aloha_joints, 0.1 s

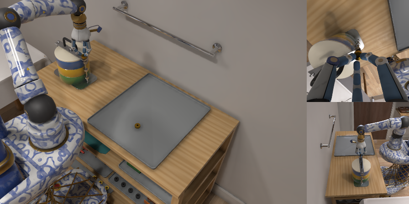R joints -78 43 -75 97 44 75 142, 463 223 211, 0 1 -100, -84 -54 -1, 14, tips 0 -14 146, 13 7 147, -16 6 148. Torso joints 463. Base. Camera -299 -773 1121, 57 41 -71, 63 -78 5
[-1.365, 0.758, -1.311, 1.687, 0.769, 1.308, 2.471, 0.10, 0.000, -0.014, 0.146, 0.013, 0.007, 0.147, -0.016, 0.006, 0.148, 0.463, 0.000, 0.000, 0.000]

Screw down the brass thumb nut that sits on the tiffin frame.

[-1.334, 0.684, -1.214, 1.690, 0.679, 1.249, 2.033, 0.09, 0.000, -0.014, 0.146, 0.013, 0.008, 0.147, -0.013, 0.007, 0.147, 0.463, 0.000, 0.000, 0.000]
